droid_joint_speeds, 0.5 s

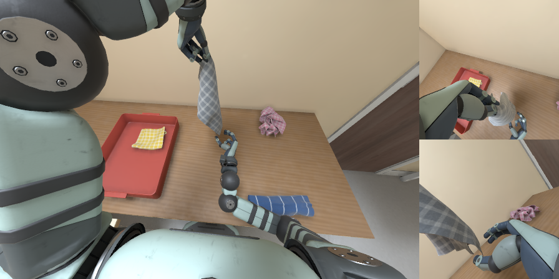R joints 17 15 110 115 -72 26 -100, 495 -15 142, 77 64 -3, 64 -77 0, 36, tips 13 15 104, 20 64 105, 5 63 105, -8 34 56. L joints 153 -10 33 56 69 -72 32, 525 51 444, 1 -54 -84, -43 -77 48, 0, tips 13 -35 105, 20 -40 105, 6 -40 107, -9 -36 47. Torso joints 715. Base. Head 5 55. Camera 125 6 637, 57 5 -82, 9 -100 0

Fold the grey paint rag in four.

[-0.03, -0.08, 0.08, -0.07, 0.08, -0.03, 0.00, 0.55, 0.000, 0.000, 0.000, 0.000, 0.000, 0.000, 0.000, 0.000, 0.000, 0.000, 0.000, 0.000, 0.00, 0.00, 0.01, 0.00, 0.00, 0.01, 0.00, 1.00, 0.000, 0.000, 0.000, 0.000, 0.000, 0.000, 0.000, 0.000, 0.000, 0.000, 0.000, 0.000, 0.001, 0.000, 0.000, 0.000, 0.00, 0.00]
